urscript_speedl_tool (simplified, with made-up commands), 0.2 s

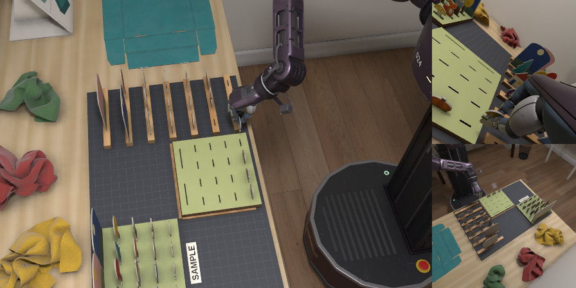R 59 1112 820, -7 100 0, -100 -7 -5, 0, tips 13 32 104, 14 43 105, 6 37 57, -8 34 52, -18 33 47. Base. Camera 1206, 0 83 56, 100 0 0

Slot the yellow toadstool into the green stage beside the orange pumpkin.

speedl(in_tool([0.068, -0.008, 0.048, 0.00, 0.00, 0.00]), a=5)
rq_move(253)
set_thumb([0.000, 0.000, 0.000])
set_index([0.000, 0.000, 0.000])
set_middle([0.000, 0.000, 0.000])
set_ring([0.000, 0.000, 0.000])
set_little([0.000, 0.000, 0.000])
set_base([0.000, 0.000, 0.00])
